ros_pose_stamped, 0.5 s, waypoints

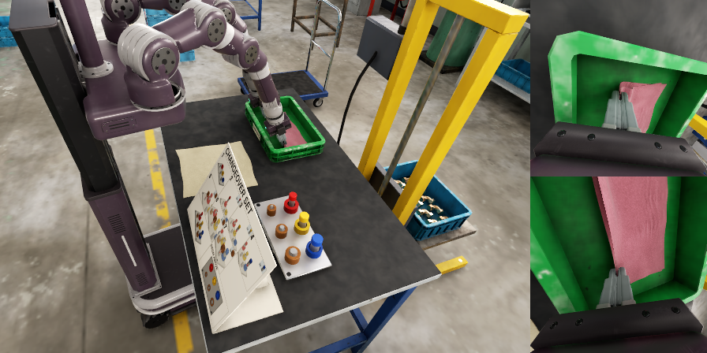R 543 -38 831, 32 -4 -95, 94 -12 32, 3. L 568 170 832, 31 -3 -95, 94 -11 31, 3. Base. Camera -39 -921 1660, 36 62 -70, 89 -45 5
right_pose: {position: {x: 0.5426, y: -0.0379, z: 0.8311}, orientation: {x: 0.739, y: 0.654, z: 0.106, w: 0.121}}
right_gripper: {position: 0.0028}
left_pose: {position: {x: 0.5677, y: 0.1700, z: 0.8322}, orientation: {x: 0.739, y: 0.655, z: 0.106, w: 0.116}}
left_gripper: {position: 0.0026}
base: {forward: 0.0000, left: 0.0000, turn_left: 0.000}

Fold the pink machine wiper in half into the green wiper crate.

right_pose: {position: {x: 0.5371, y: -0.0376, z: 0.8261}, orientation: {x: 0.739, y: 0.654, z: 0.107, w: 0.121}}
right_gripper: {position: 0.0003}
left_pose: {position: {x: 0.5610, y: 0.1713, z: 0.8273}, orientation: {x: 0.739, y: 0.655, z: 0.107, w: 0.119}}
left_gripper: {position: 0.0000}
base: {forward: -0.0001, left: 0.0000, turn_left: 0.000}
